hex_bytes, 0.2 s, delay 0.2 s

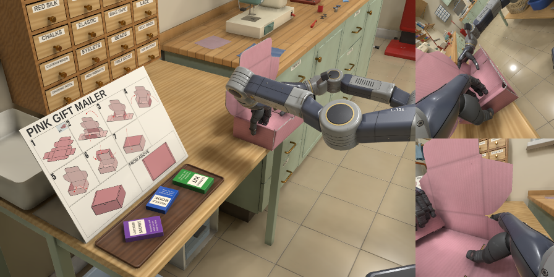R 237 733 1353, -60 64 -48, -79 -39 48, 74, tips 32 8 125, 21 98 125, 4 97 126, -12 92 122, -27 93 108. L 159 699 1154, -6 99 9, -60 4 -80, 37, tips 15 -23 125, 21 -74 126, 4 -77 125, -12 -65 122, -28 -90 109. Base. Camera 1554, 0 54 84, 100 0 0

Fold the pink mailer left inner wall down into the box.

8008008008008008001BF8008008008008008008008008008008008008008008007DB8218807E67A67FEABF8017E6800800800800800800800800800800800800800800800800
